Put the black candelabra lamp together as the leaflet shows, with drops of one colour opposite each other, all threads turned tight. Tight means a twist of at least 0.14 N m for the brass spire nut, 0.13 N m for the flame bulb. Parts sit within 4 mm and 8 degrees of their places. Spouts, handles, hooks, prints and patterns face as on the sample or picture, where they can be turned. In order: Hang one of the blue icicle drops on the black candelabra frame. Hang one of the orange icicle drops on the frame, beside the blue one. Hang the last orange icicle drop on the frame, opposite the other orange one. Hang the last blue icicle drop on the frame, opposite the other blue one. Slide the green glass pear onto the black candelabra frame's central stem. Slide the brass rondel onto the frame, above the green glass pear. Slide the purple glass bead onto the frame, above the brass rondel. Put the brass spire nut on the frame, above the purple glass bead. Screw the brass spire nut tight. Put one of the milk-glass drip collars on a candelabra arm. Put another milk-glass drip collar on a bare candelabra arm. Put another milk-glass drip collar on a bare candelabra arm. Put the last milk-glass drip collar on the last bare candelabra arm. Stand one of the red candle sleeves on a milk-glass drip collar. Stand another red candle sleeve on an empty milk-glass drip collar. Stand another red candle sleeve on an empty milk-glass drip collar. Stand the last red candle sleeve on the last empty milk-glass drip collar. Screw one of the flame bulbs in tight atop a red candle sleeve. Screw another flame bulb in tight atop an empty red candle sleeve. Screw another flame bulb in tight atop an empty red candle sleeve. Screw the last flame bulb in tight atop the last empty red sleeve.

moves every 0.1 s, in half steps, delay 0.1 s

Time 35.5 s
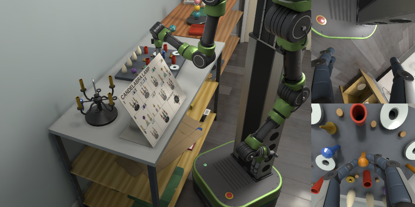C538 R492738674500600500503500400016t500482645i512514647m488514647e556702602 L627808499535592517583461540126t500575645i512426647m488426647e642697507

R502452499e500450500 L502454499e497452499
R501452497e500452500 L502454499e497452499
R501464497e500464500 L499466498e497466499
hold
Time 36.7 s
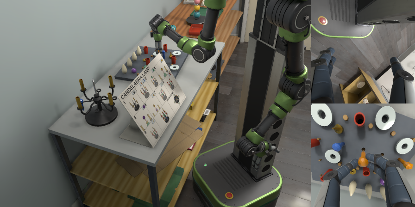C538 R492726674499600500503500400016t500482645i512514647m488514647e555693602 L627799499535592517583461540126t500575645i512426647m488426647e641688507

R456420412499486498500
R443444392500484500500
R435464380500482500500
R433476374500482500500
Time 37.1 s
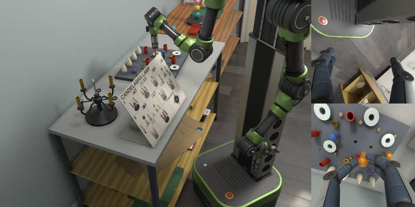C538 R485711662500600500509500400016t500482645i512514647m488514647e552692602 L627799499535592517583461540126t500575645i512426647m488426647e641688507

R432482372500482500500
R432484372500480500500
R432484372498480501500
R432484372498482501500
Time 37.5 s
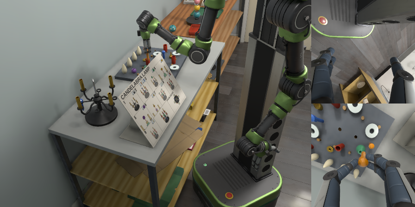C538 R473707641500600501520501402016t500482645i512514647m488514647e549692598 L627799499535592517583461539126t500575645i512426647m488426647e641688507

R432482372498482501500
R430482373500482500500
R432484372500480500500
R432484372498480501500
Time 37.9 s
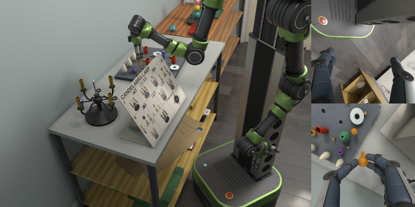C538 R462705620500600501530501405016t500482645i512514647m488514647e542691595 L627799499535592517583461539126t500575645i512426647m488426647e641688507

R432482372498482501500
R432482372498482501500
R433482374500482500500
R433484374500482500500
